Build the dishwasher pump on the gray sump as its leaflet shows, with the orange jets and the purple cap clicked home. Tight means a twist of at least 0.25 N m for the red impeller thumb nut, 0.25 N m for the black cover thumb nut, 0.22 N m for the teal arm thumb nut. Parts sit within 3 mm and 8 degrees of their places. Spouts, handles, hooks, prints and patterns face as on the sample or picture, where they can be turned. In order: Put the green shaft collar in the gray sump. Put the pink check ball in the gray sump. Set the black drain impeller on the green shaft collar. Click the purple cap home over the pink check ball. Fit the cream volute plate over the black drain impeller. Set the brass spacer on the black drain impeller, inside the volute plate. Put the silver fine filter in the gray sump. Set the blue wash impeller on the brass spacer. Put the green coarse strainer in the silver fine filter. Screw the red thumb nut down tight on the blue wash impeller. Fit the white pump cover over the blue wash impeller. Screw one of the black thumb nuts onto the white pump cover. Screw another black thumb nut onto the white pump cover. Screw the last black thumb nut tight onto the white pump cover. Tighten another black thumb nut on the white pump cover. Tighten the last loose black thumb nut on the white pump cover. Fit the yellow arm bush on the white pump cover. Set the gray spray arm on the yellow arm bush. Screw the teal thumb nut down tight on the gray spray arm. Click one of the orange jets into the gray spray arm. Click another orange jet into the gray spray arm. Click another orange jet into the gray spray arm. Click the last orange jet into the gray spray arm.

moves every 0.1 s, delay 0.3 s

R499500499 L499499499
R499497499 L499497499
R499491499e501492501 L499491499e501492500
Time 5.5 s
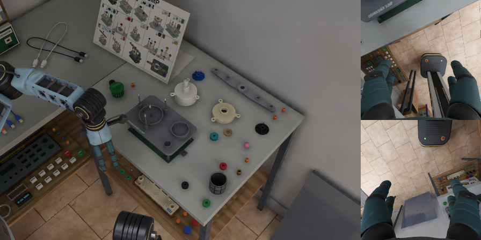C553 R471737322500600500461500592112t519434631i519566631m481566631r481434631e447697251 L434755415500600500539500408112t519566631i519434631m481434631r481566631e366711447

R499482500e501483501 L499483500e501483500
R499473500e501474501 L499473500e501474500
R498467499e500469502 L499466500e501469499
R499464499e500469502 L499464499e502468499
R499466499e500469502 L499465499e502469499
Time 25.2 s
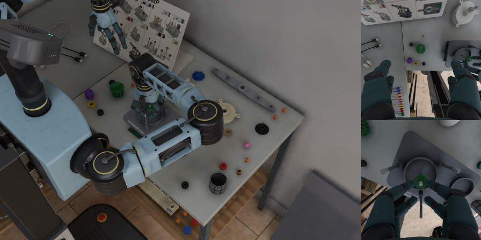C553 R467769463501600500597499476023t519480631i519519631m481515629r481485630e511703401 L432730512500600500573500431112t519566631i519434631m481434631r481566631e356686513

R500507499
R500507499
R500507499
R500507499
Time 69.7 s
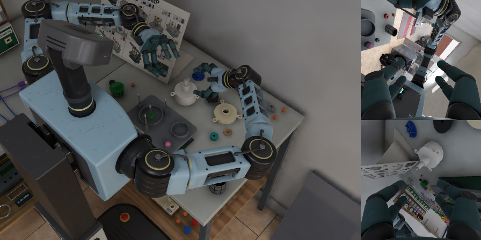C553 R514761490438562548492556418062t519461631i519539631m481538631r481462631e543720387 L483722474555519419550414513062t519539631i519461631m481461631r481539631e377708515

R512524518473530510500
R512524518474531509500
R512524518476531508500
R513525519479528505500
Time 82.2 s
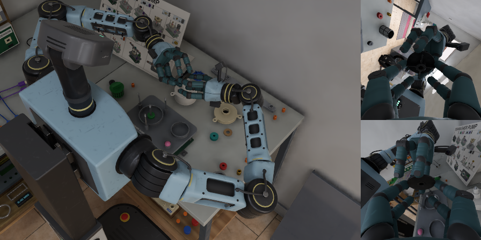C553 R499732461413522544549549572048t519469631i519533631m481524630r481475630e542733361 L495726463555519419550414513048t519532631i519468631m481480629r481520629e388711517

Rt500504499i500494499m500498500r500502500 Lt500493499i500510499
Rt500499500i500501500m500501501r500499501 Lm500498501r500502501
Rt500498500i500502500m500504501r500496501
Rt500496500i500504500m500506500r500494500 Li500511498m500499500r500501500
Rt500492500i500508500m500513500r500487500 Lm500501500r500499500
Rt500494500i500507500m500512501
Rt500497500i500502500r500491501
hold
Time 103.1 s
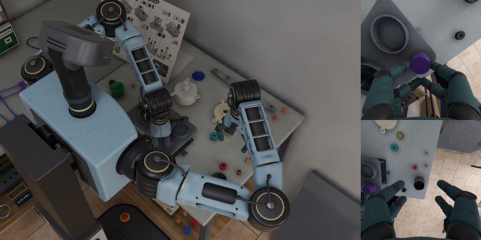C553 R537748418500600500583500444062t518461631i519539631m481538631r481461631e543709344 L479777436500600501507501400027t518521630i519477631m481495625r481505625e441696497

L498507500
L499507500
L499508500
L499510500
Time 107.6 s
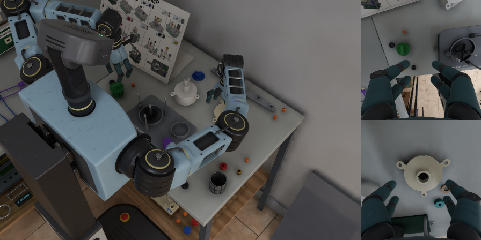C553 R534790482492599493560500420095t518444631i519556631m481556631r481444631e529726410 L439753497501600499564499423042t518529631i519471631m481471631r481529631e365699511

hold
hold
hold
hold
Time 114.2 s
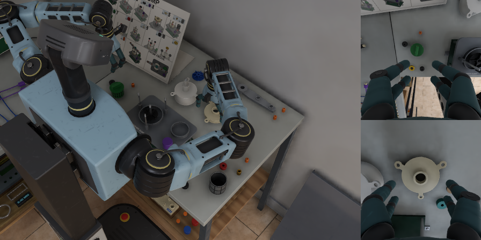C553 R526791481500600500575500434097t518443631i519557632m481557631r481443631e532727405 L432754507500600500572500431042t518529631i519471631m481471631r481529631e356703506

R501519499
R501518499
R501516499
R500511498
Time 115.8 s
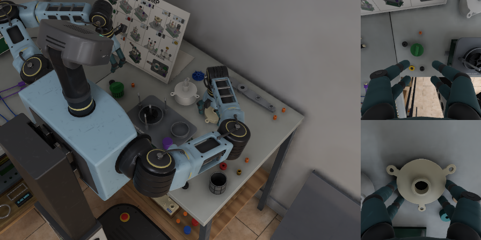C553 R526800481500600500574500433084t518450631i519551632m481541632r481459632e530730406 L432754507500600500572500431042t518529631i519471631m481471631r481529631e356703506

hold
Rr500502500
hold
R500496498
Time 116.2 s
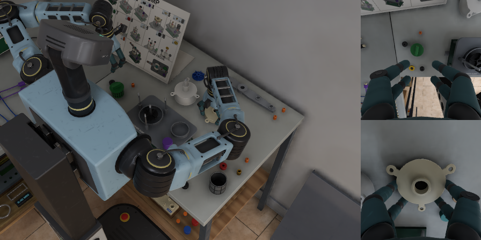C553 R526800481500600500574500433083t518451631i519551631m481535631r481465632e530730406 L432754507500600500572500431042t518529631i519471631m481471631r481529631e356703506

R500491498
R500486499
R500485499
R500487499
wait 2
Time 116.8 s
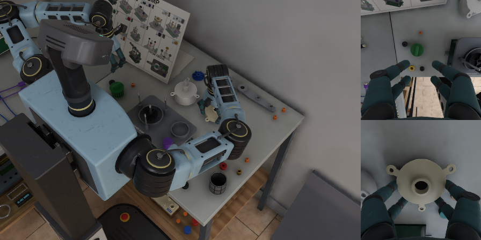C553 R526797481500600500574500433083t518451631i519551631m481534631r481466632e531729406 L432754507500600500572500431042t518529631i519471631m481471631r481529631e356703506

hold
hold
R500490498
R499480498
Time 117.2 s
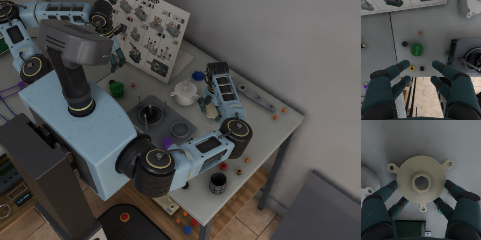C553 R527795481500600500574500433083t518451631i519551631m481533631r481467632e531728406 L432754507500600500572500431042t518529631i519471631m481471631r481529631e356703506

R498465498
R494454497500499500500
R486447494501497499500
R477444490501494499500
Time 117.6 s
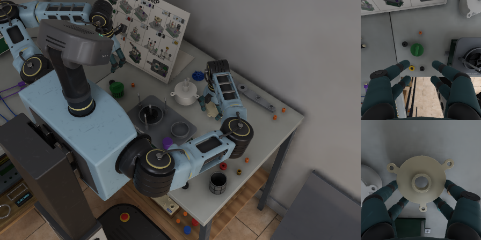C553 R526790481500600500574500433083t518451631i519551631m481533631r481467632e532726405 L432754507500600500572500431042t518529631i519471631m481471631r481529631e356703506

R469444487501492499500
R464443486501491499500
R462444485501491499500
R461446484501491499500
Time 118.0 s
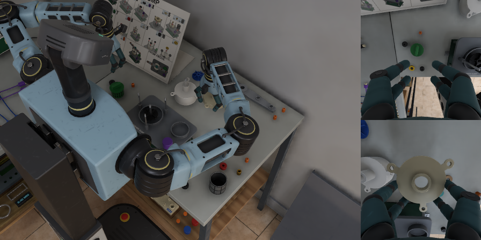C553 R521773480501600501578500437083t518451631i519551631m481532631r481467632e535720403 L432754507500600500572500431042t518529631i519471631m481471631r481529631e356703506

R460454484501491499500
R457464483501490499500e497483507
R451477481501488499500e496483508
R444487479502487500500e494487510
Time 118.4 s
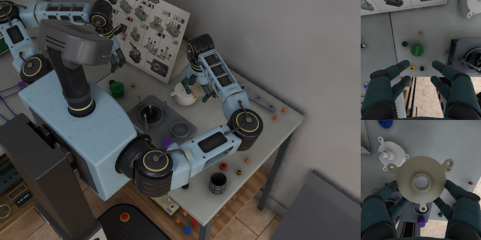C553 R509756475502600503583500445083t518451631i519551631m481532631r481467632e536713404 L432754507500600500572500431042t518529631i519471631m481471631r481529631e356703506

R438495476502486500500
R435498476502485500500
R435502475502485500500
R438506476502485500500
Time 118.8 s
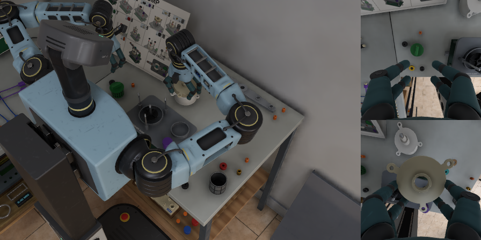C553 R492750470503600506590500456083t518451631i519551631m481532631r481467632e535709406 L432754507500600500572500431042t518529631i519471631m481471631r481529631e356704506

R448512479502487500500
R459518484502490500500
R474521489
R486520493
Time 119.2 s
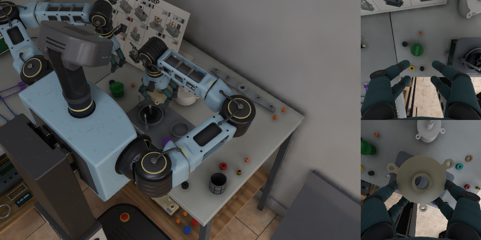C553 R473751463503600509596499471083t518451631i519551631m481532631r481467632e531709412 L432754507500600500572500431042t518529631i519471631m481471631r481529631e356704506

R494514496
hold
hold
hold
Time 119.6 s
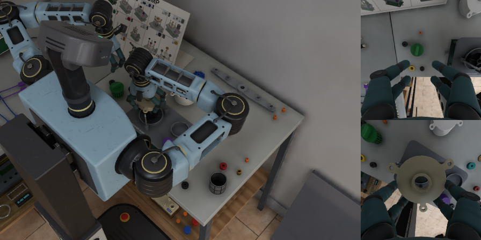C553 R466757461503599510597500476083t518451631i519551631m481532631r481467632e528711414 L432754507500600500572500431042t518529631i519471631m481471631r481529631e356704506

hold
R500500499
R500502499501500500500
R500503500501501500500
R500504500502502500500
R500503501
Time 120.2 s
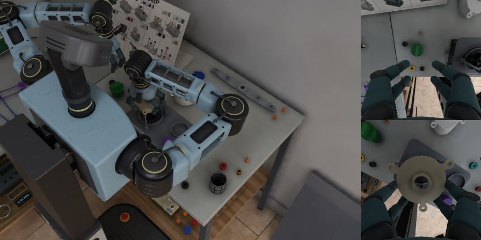C553 R466759461502599510597500476083t518451631i519551631m481532631r481467632e528712414 L432754507500600500572500431042t518529631i519471631m481471631r481529631e356704506

R500503501502502500500
R500503501501502500500
R500504500501503500500
R500504500
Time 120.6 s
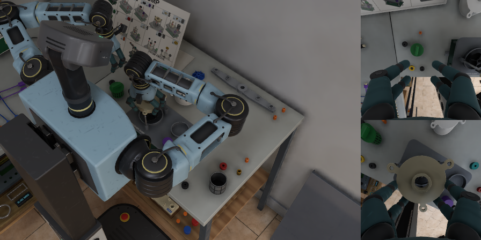C553 R466760461503599512597500474083t518451631i519551631m481532631r481467632e528713414 L432754507500600500572500431042t518529631i519471631m481471631r481529631e356704506

R500504500502502499500
R501504500
R500505499
R500506499
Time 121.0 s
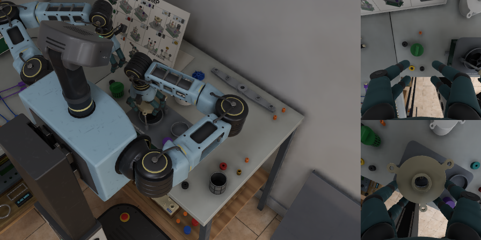C553 R466761462503599512596501472083t518451631i519551631m481532631r481467632e528713414 L432754507500600500572500431042t518529631i519471631m481471631r481529631e356704506

R500507498
R500508499
R500507498
R500507499
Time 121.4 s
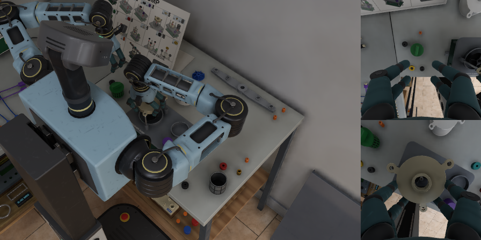C553 R466763462504599514596500471083t518451631i519551631m481532631r481467632e528714414 L432754507500600500572500431042t518529631i519471631m481471631r481529631e356704506

R500507498
R500507499
R500507498
R500507499
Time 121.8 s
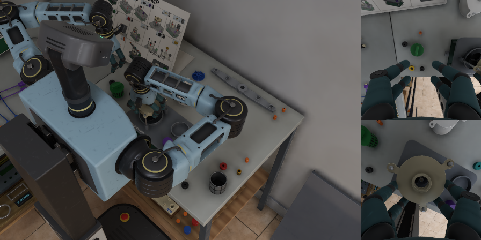C553 R466765462504599514596500471083t518451631i519551631m481532631r481467632e528715414 L432754507500600500572500431042t518529631i519471631m481471631r481529631e356704506

R500507498
R500507499
R500507498
R500507498
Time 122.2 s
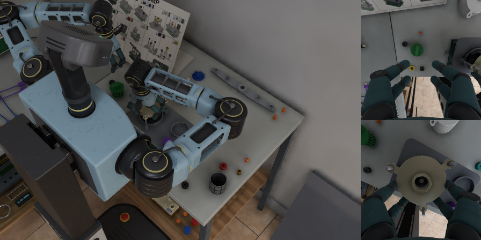C553 R466768462504599514596500471083t518451631i519551631m481532631r481467632e528716414 L432754507500600500572500431042t518529631i519471631m481471631r481529631e356704506

R500507498
R500507499
R500507499
R500507499
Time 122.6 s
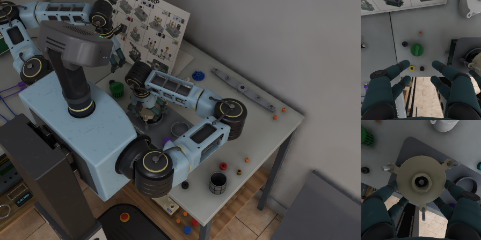C553 R466770462504599514596500471083t518451631i519551631m481532631r481467632e528717414 L432754507500600500572500431042t518529631i519471631m481471631r481529631e356704506

R500507498
R500507498
R500507498
R500507499
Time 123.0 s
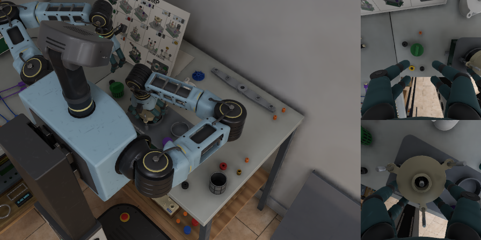C553 R466773463504599514596500471083t518451631i519551631m481532631r481467632e528718414 L432754507500600500572500431042t518529631i519471631m481471631r481529631e356704506

R500507499
R500506499
R500506498
R500505498t500505501i500492501
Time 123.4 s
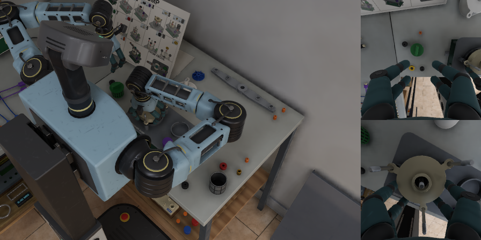C553 R466775462504599514596500471083t518451631i519551631m481532631r481467632e528719413 L432754507500600500572500431042t518529631i519471631m481471631r481529631e356704506

Rt500499500i500499500
Rt500498500i500502500m500502500r500498500
Rt500496500i500504500m500505500r500495500
R500500499t500490500i500510500m500517500r500483500
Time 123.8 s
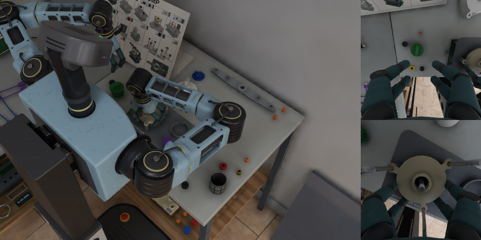C553 R466777462504599514596500471083t518451631i519551631m481532631r481467632e528720413 L432754507500600500572500431042t518529631i519471631m481471631r481529631e356704506

Ri500511500m500522500r500479500
Rt500498500i500504500
Rt500503500i500497500
Ri500493500r500496499
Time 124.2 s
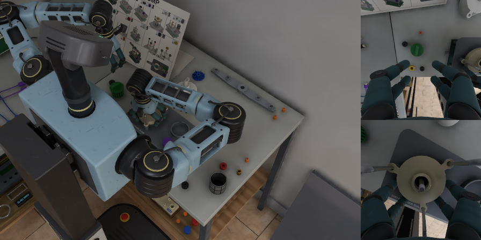C553 R466777462504599514596500471099t518443631i519558631m481542632r481458632e528720413 L432754507500600500572500431042t518529631i519471631m481471631r481529631e356704506

Rt500502500m500501500
hold
hold
hold
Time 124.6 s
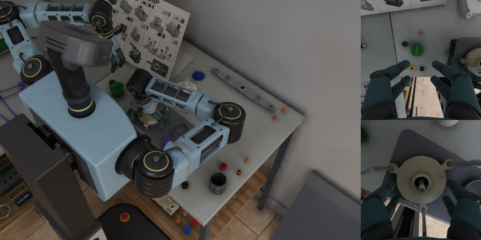C553 R466778463504599514596500471098t518444631i519558631m481555631r481445632e528720413 L432754507500600500572500431042t518529631i519471631m481471631r481529631e356704506

R500489498
R501477498t500506500i500495500m500495500r500506500
R502460498500501500500t500512500i500489500m500489500r500512500
R504448496t500512500i500489500m500489500r500512500
R510444493499502500500t500511500i500489500m500489500r500512500
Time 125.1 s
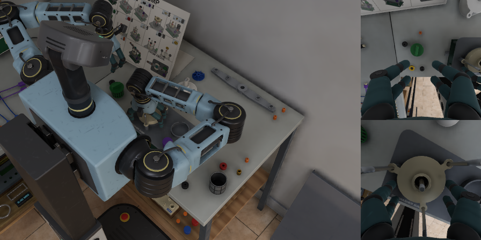C553 R466775462504599514596500471092t518446631i519554631m481555631r481446631e528719413 L432754507500600500572500431042t518529631i519471631m481471631r481529631e356704506

R518448488499503501500t500512500i500489500m500489500r500512500
R530462481498505501500t500512500i500489500m500489500r500512500
R540477475498506501500t500512500i500489500m500489500r500512500
R550495469497508501500t500512500i500488500m500488500r500512500
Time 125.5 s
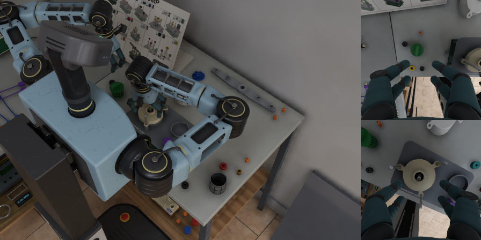C553 R468761462504599514595500470067t518459631i519543631m481543631r481458631e529714413 L432754507500600500572500431042t518529631i519471631m481471631r481529631e356704506

R556508465497508501500t500511500i500488500m500488500r500512500
R558519464496509501500t500506500i500489500m500489500r500505500
R558527464496509500500t500503500i500494500m500494500r500506500
R557532464496509500500t500503499i500497499m500497499r500503499
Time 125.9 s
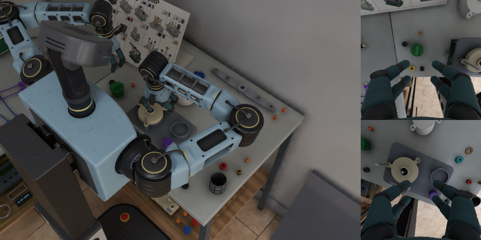C553 R482754453503599511593501462035t518476631i519528632m481528632r481474631e539711399 L432754507500600500572500431042t518529631i519471631m481471631r481529631e356704506

R557534464497509501500t500506499i500493498m500493498r500509498
R557534464497509501500t501500500i500499500m500498500r500502500
R557533465497509501500t500498500
R556534465497509501500r500498501
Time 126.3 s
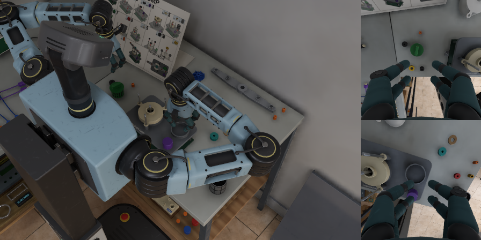C553 R500763442503600507589501454023t518481631i519521631m481521631r481480631e546715378 L432754507500600500572500431042t518529631i519471631m481471631r481529631e356704506

R556534465497509501500i500501500m500501500
R556534465497509501500
R555534466497508500500
R552533468498508500500
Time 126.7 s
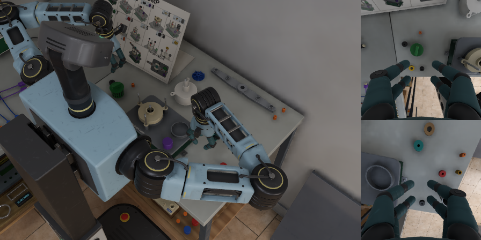C553 R518774431501600504584501445025t519480631i519520631m481520631r481480631e546717358 L432753506500600500572500431042t518529631i519471631m481471631r481529631e356704506

R547531471498507500500
R538525476499506500500
R528519482499504500500
R516511489499503500500
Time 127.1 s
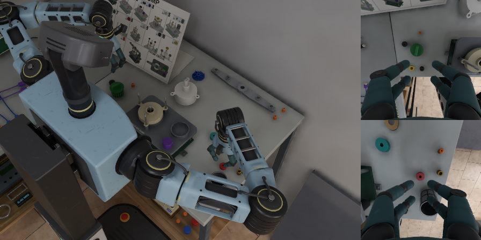C553 R535785421500600501578501438025t519479631i519521631m481521631r481480631e543717345 L432753506500600500572500431042t518529631i519471631m481471631r481529631e356704506

hold
hold
hold
hold
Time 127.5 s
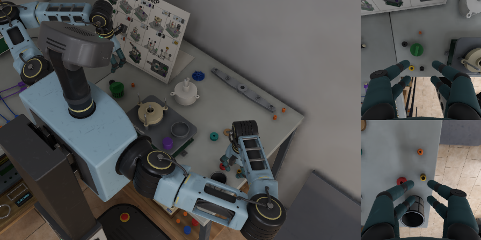C553 R542790416500600500576500435025t519479631i519521631m481521631r481480631e542718342 L432753506500600500572500431042t518529631i519471631m481471631r481529631e356704506

hold
hold
hold
R499500500
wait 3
R500506498
R501513496
R501518496e500501502
R501519497
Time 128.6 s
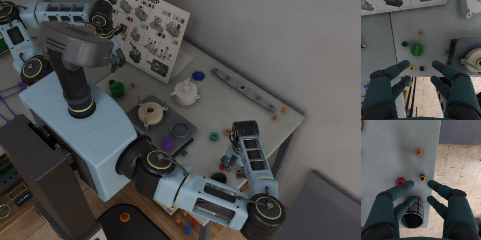C553 R543790416500600500576500435025t519479631i519521631m481521631r481480631e542718342 L432753506500600500572500431042t518529631i519471631m481471631r481529631e356704506

R500518498
R499516498
R499510499
R499505499
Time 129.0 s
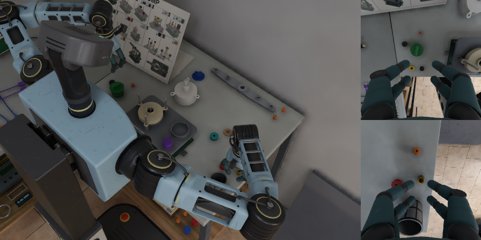C553 R543796415500600500576500435025t519479631i519521631m481521631r481480631e542718342 L432753506500600500572500431042t518529631i519471631m481471631r481529631e356703506

hold
Rt500504500i500495500m500495500r500505500
hold
Rt500504500m500495500r500505500
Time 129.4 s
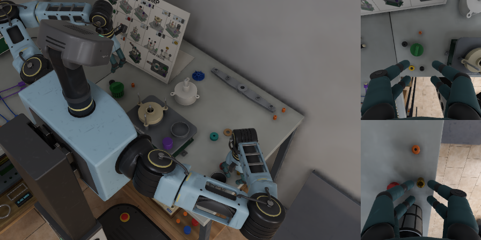C553 R543799415500600500576500435025t519479631i519521631m481521631r481480631e542719343 L432753506500600500572500431042t518529631i519471631m481471631r481529631e356703506

Rt500504500i500495500m500495500r500505500
Rt500504500i500496500m500496500
Rt500500501i500499500m500499500r500501500
Rt500503499i500494498m500495498r500506498
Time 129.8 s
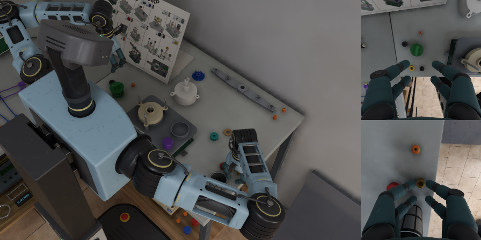C553 R543799415500600500576500435016t519484631i519516631m481516631r481485631e542719343 L432753506500600500572500431042t518529631i519471631m481471631r481529631e356703506

Rt500506497i500489495m500490495r500511495
Rt500509496i500486494m500487494r500513494
hold
Rt500509497i500486495m500492497r500508497
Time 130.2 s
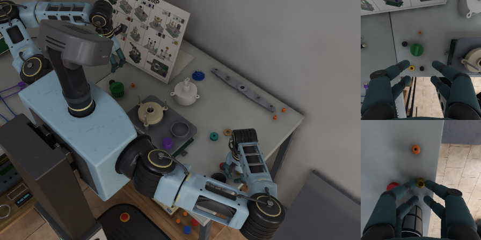C553 R543799415500600500576500435012t519485631i519514631m481511630r481489630e542719343 L432753506500600500572500431042t518529631i519471631m481471631r481529631e356703506

hold
hold
R500489499i500486494
R499478499
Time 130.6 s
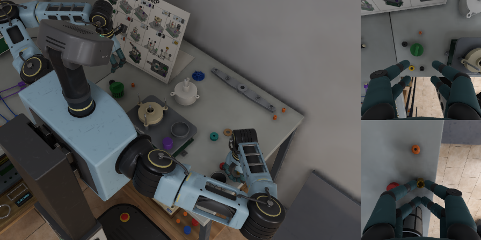C553 R543799415500600500576500435010t519487630i519513631m481506628r481495628e542719343 L432753506500600500572500431042t518529631i519471631m481471631r481529631e356703506

R498461500
R495451502500499500500
R488450507500497500500
R478455513500496500500
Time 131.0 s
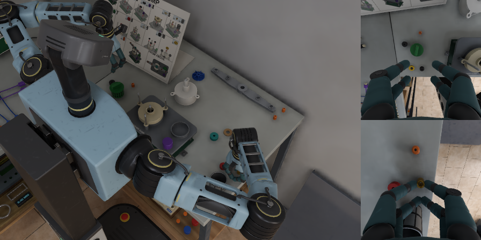C553 R543795415500600500576500435010t519487630i519513631m481507628r481495629e542718341 L432753506500600500572500431042t518529631i519471631m481471631r481529631e356703506

R464463522500494500500
R453469528500492500500
R445472533500490500500e512501546
R442474535500489501500
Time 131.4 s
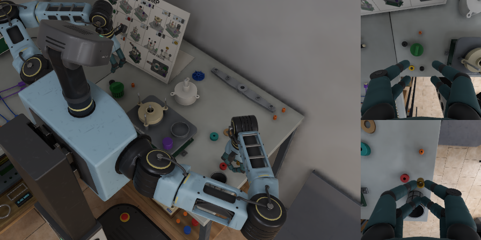C553 R539780418500600501578500437010t519487630i519513631m481507628r481495629e542715343 L432753506500600500572500431042t518529631i519471631m481471631r481529631e356703506

R441474535500489501500
R440475535500490501500
R440475535500490500500
R440475535500490500500
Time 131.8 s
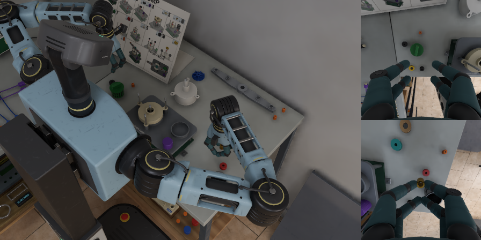C553 R522772429500600500584500445010t519487630i519513631m481507628r481495629e546715358 L432753506500600500572500431042t518529631i519471631m481471631r481529631e356703506

R441475536500490500500
R441475535500489501500
R441475535500489501500
R440476535501489501500
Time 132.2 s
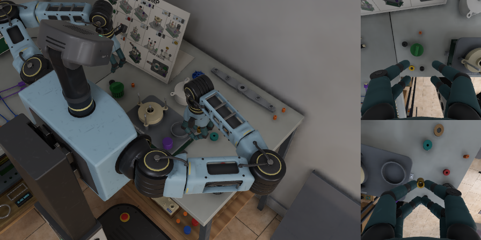C553 R504764440501600500589499455010t519487630i519513631m481507628r481495629e546715380 L432753507500600500572500431042t518529631i519471631m481471631r481529631e356703506

R440481535501490500500
R441489534501490500500
R449501530501491501500
R459511524501493501500
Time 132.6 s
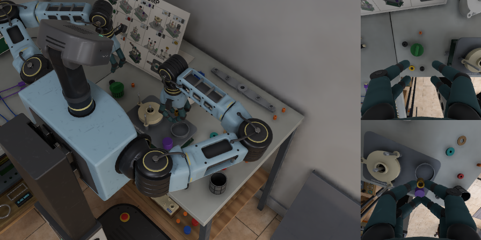C553 R485756452500600499594500466010t519487630i519513631m481507628r481495629e537712402 L432754507500600500572500431042t518529631i519471631m481471631r481529631e356703506

R473518516501495501500
R486521508
R494516503
hold
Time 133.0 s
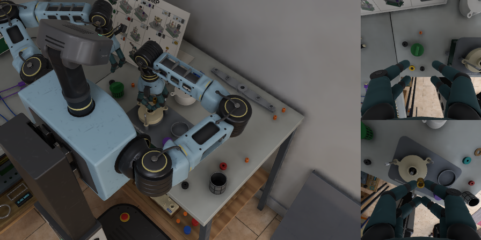C553 R470755461500600499597499474010t519487630i519513631m481507628r481495629e529711414 L432754507500600500572500431042t518529631i519471631m481471631r481529631e356703506

R500503499
hold
hold
hold
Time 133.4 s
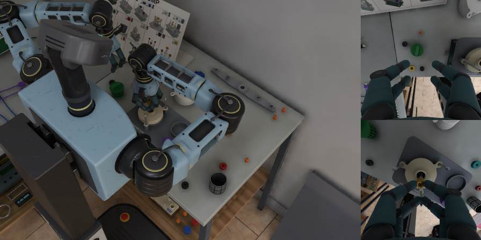C553 R467761464500600500597500476010t519487630i519513631m481507628r481495629e526714416 L432754507500600500572500431042t518529631i519471631m481471631r481529631e356703506

hold
hold
R501499498
hold
hold
R501500498
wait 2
